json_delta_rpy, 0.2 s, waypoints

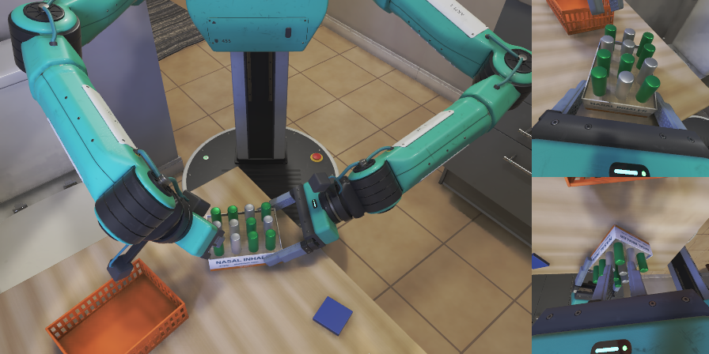R 694 -71 97, -40 31 -86, -61 -79 0, 23. L 642 24 24, 11 -86 -50, -99 -13 0, 97. Camera 1116 22 696, -68 0 -74, 0 100 0

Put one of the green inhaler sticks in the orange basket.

{"right": {"position": {"x": -1.8, "y": 1.6, "z": -10.7}, "rotation": {"roll": 0.3, "pitch": 0.2, "yaw": 0.7}}, "left": {"position": {"x": 0.0, "y": 0.5, "z": -0.9}, "rotation": {"roll": 0.1, "pitch": -0.2, "yaw": -0.3}, "grip": 0.85}}
